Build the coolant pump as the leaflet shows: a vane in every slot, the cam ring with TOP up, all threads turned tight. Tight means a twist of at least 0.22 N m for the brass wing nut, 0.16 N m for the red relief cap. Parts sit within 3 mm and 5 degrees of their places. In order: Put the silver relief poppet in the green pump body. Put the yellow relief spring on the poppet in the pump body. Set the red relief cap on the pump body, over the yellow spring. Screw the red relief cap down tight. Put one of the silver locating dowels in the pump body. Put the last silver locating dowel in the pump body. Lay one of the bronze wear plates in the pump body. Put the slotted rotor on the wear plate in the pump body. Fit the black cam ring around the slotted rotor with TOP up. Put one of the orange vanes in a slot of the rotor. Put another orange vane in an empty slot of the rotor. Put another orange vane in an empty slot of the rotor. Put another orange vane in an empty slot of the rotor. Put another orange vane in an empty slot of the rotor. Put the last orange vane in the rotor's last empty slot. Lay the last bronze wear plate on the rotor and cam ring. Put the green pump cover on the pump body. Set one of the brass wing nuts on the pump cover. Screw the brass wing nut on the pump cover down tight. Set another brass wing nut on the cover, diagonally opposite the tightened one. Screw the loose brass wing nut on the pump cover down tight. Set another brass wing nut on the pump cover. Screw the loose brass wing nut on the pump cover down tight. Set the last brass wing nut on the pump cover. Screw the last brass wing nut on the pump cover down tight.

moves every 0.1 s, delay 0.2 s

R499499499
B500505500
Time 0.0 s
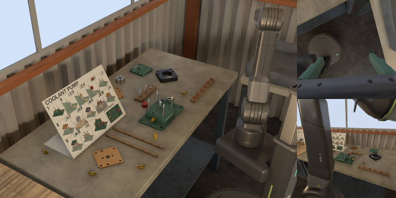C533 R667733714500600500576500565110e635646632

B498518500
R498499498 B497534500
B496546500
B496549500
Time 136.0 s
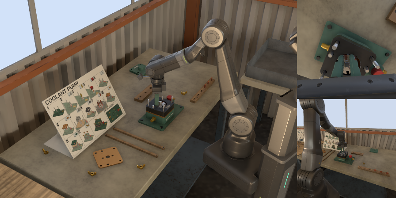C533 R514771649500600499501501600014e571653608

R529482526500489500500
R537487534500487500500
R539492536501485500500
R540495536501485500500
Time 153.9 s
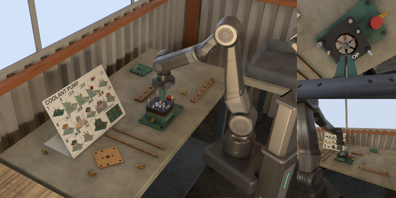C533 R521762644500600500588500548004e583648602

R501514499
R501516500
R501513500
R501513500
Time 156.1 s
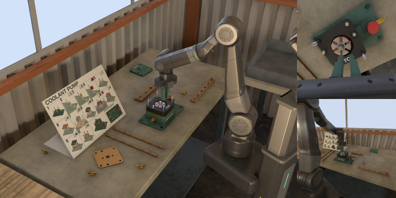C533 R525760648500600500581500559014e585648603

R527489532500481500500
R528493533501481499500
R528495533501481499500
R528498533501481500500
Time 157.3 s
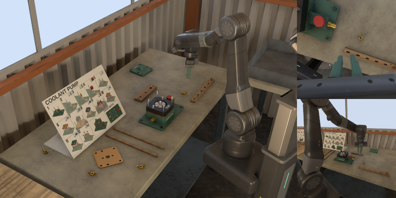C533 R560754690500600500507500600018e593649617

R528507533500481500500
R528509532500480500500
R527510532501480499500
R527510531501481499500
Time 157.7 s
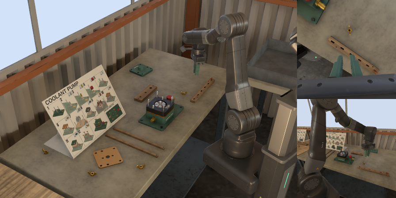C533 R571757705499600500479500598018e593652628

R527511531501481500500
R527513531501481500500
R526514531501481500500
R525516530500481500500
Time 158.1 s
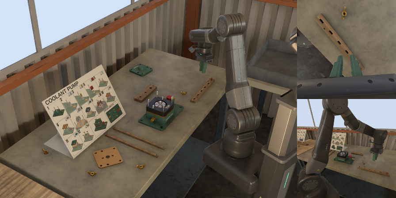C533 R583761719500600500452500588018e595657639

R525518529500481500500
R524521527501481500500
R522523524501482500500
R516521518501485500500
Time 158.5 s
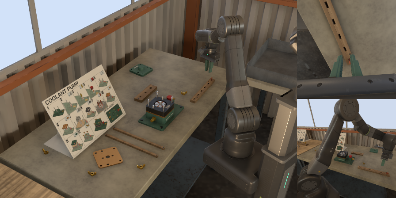C533 R594769733499600499429500570018e597664652

R510517512501489500500
R505509505501494499500
hold
hold
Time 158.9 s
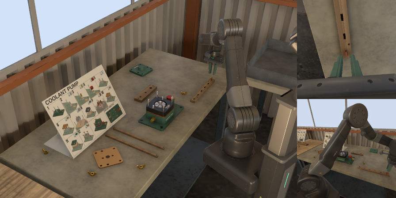C533 R601778742499600500415499553018e600672662

hold
hold
R499499498
R499498498
R499498498
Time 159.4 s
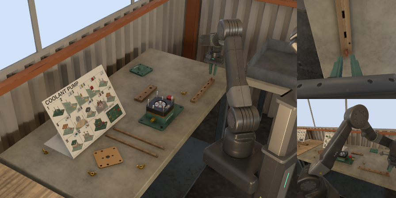C533 R601779742500600500414500551018e599672662

hold
hold
hold
R500507499
R500515499500499500500
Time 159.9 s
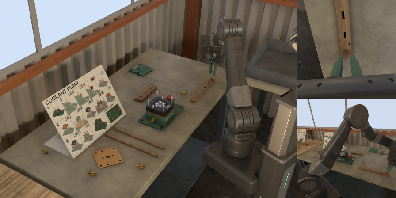C533 R601779742500600500414500551018e599672662

R500518499
R500514499
R500507499
hold
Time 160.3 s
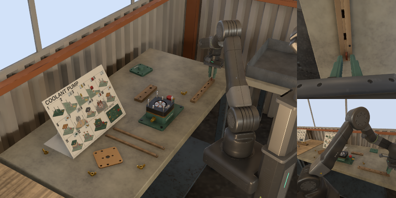C533 R601785742500600500414500551018e599674664

hold
R500499499500500500482
hold
hold
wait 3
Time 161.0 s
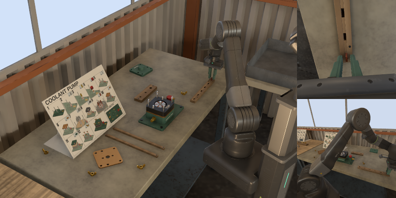C533 R601786742500600500414500551018e599675665

R499497498
R499488498
R499477497
R493469491500504500500
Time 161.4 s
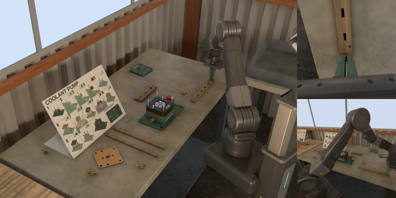C533 R601786742500600500414500551004e599675665

R486465482500508500500
R478464473500511500500
R473466466500512500500
R470470463500513500500
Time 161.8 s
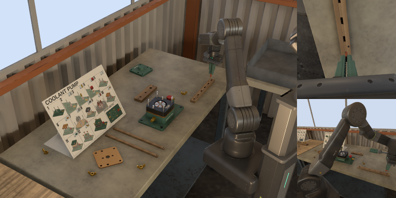C533 R598774738500600500417500556004e598669658

R469474461500513501500
R468478460499512501500
R467480459499512500500
R466482458499512500500
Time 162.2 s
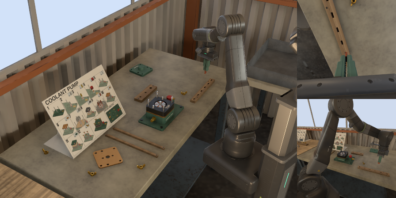C533 R586761723500600501429499570004e596658642

R466484457500513500500
R466486457500513500500
R466488457499512500500
R466490457499512501500
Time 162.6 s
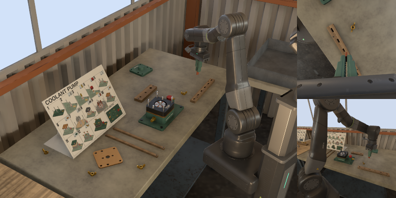C533 R572754706500600501443500582004e594652627

R465492457500513501500
R465494457500513501500
R465496457499512500500
R465499457499512500500
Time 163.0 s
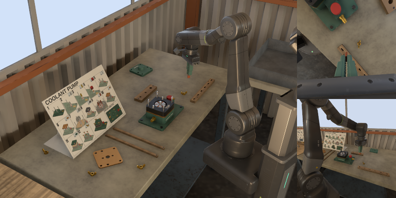C533 R557750687500600501459499591004e594648614

R465501457499512501500
R465506457500513501500
R465510458500513501500
R467517460499512500500
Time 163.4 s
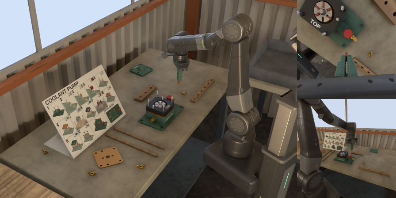C533 R542749669500600500477500597004e594647606

R470522465499512500500
R478524474499510501500
R487522484500507501500
R495513493
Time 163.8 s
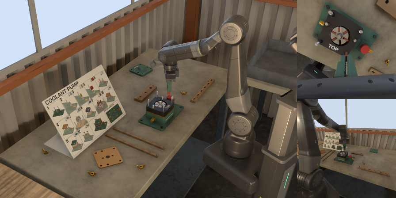C533 R530754654501600500493500600004e588647603

hold
hold
hold
hold
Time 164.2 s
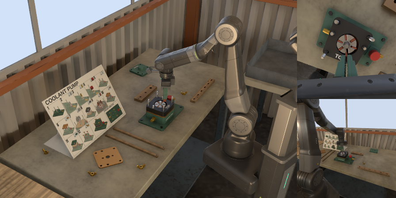C533 R524762648500600500502500600004e584648603

hold
R501500501
hold
R501500501
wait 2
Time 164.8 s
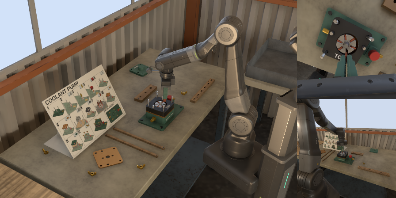C533 R525762648500600500502500600004e584648603

R501507500
R502514500499500500500
R501516501
R501513501
R501513500
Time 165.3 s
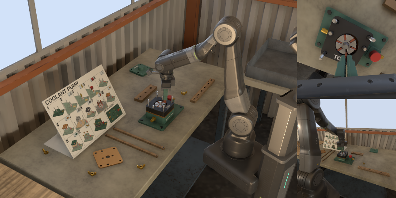C533 R525765648500600500501500600004e583649604

R501513499
R501509500
R501502500
hold
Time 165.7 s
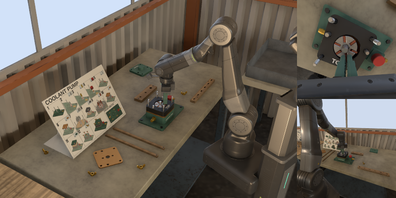C533 R525771648500600499502501600004e579650606

hold
R500499500500500500510
hold
R501500500
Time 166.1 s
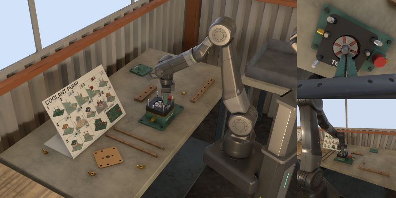C533 R525772648500600499502501600004e578650606

hold
R501498499
R500488499
R499477498500502499500
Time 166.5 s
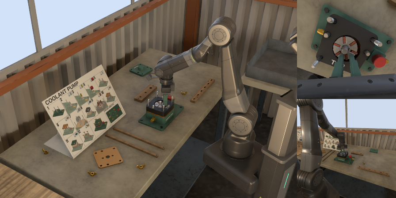C533 R525772648500600499502501600014e578651606

R495467491500506496500
R490461483499511494540
R483463474498514493540
R477470468498515493540
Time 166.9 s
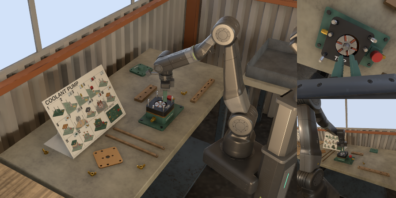C533 R524763647502600499506500600014e582649604

R472480462497515492540
R470488459496514492528
R469495458496514493500
R469499458496515494500
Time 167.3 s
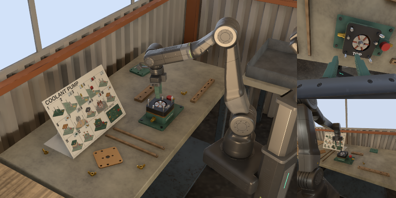C533 R514750634512599495527501596050e580649600

R469504458495515494500
R469508458495515494500
R469512458494515494500
R469514458494515494500
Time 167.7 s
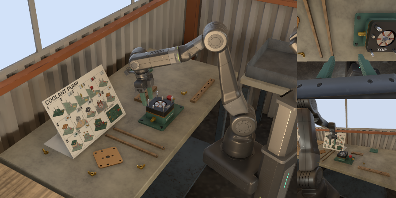C533 R501749616520597486547502588056e569653597

R469517459494514495500
R470520460493514495500
R471523462493515496500
R472525463493515496500
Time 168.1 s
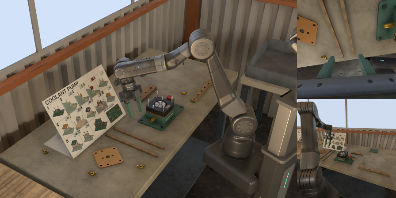C533 R487755598525593475565503576056e555660593

R473528463493515496500
R474531465493515497500
R476535469492515498500
R479537474492515498500
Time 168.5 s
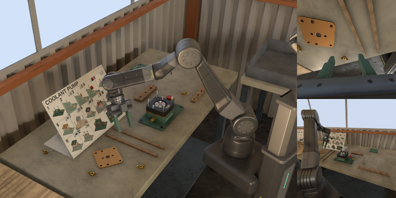C533 R475765581525588461580504560056e542670590

R485532482494512498500
R491524489496508499500
R497513495498505501500
R500505499499502501500
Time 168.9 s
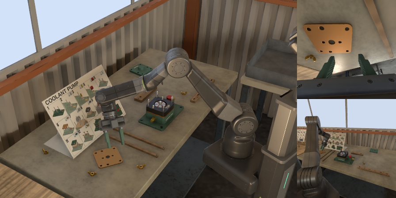C533 R466780570520583448590505542056e532680589

hold
hold
R501506499
R501513499
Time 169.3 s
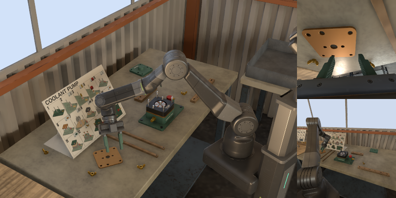C533 R465784569517582445592506538056e531681589

R501515499
R501512500
R501509500
R501506500
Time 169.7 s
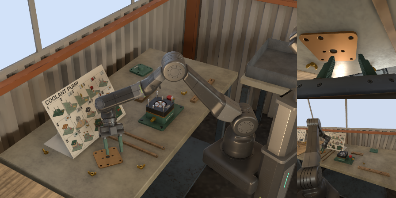C533 R465788568518582445592506538056e529683589

R501503500
hold
R502501500500500500460
R502501500500500500460
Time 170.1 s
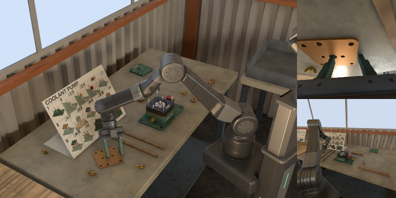C533 R465791568517582445592506538056e528685589

R501501500500500500460
hold
R500500499500500501490
R501500499500500501490
R501500499500500501490
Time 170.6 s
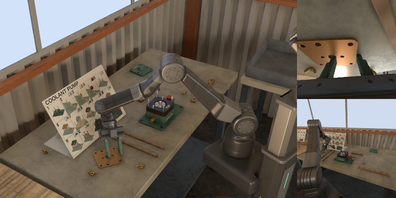C533 R465791569518582445592505539048e527685589

R501497500
R501493500
R502488501500501501500
R503484503499503501500
R505479506499505501500
R507473509499506501500
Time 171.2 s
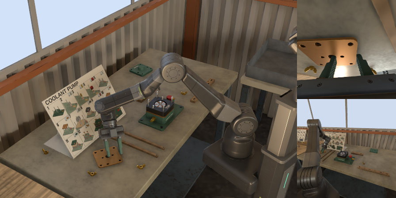C533 R465790568518582446592505538048e528684589

R512469513500507501500
R516468518500509501500
R520468524499511501500
R524469529499512501500
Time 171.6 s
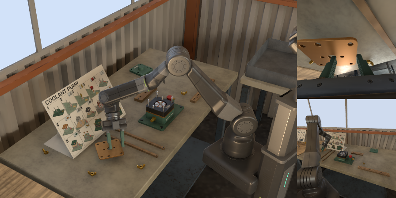C533 R468780572513582444595506530048e535676591

R528471532500512501500
R529474533500512500500
R529478534500512500500
R530480536500512501500
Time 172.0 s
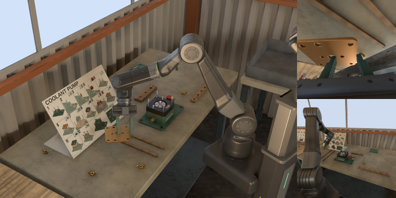C533 R477768584502582443599506513048e549664597

R532482536500511501500
R532484537500511501500
R531487537500512500500
R532488538500512500500
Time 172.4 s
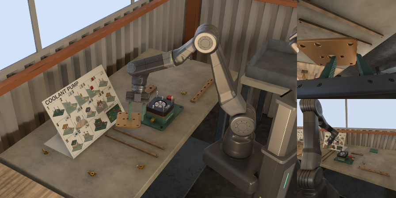C533 R490760599492582443600506495048e564656602

R533490538500512501500
R533492538500512501500
R533494538500512500500
R532496538500512500500
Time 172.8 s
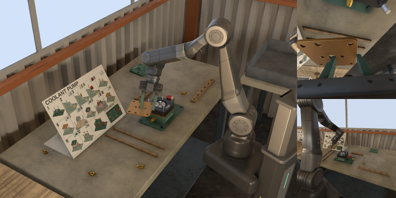C533 R503756615482582445597506477048e577651606

R530498536500511501500
R527500533500510501500
R523502527500508500500
R519504521501506500500
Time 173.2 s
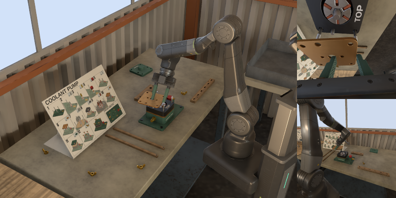C533 R516754631472581449591506459048e585649609

R514505516501505501500
R509504511500504501500
R505502505
R502500501
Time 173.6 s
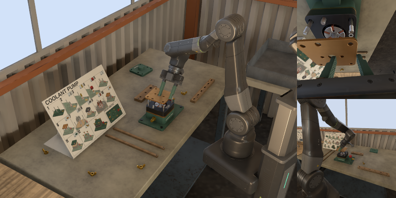C533 R524757641467582453586506450048e588649612

R501498500501500501500
hold
R501498499
R501503499501500501500
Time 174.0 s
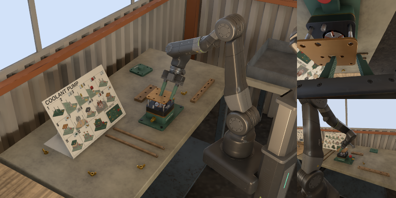C533 R525758643466582453586506449048e588649613

R501508499
R501510499
R501511499
R501511499
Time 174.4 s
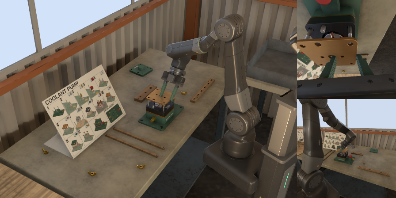C533 R525760642466582454586506449048e587649614

R501509500
R501504500
hold
hold
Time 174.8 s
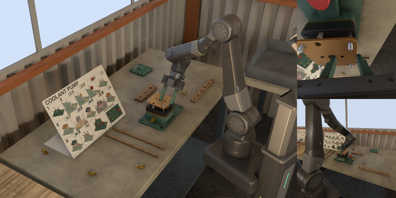C533 R525765642466582454586506449048e585651616

R501498500
hold
R497498502
R494497504500500501506
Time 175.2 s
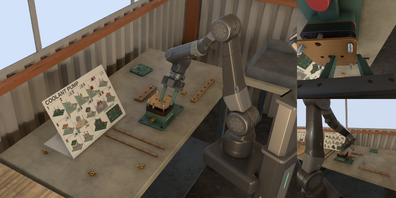C533 R525766642466582454586507449048e584651617

hold
R495498504
R496499504505500506500
R496501503509500510500
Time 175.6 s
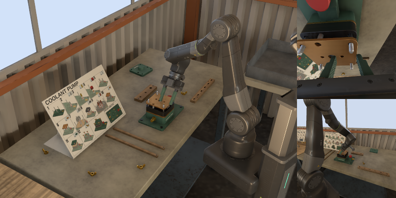C533 R525766642467582453586505449048e583651617

R496505503512501512500
R496504503512502512500
R495505504512502513500
R495504503511502513500
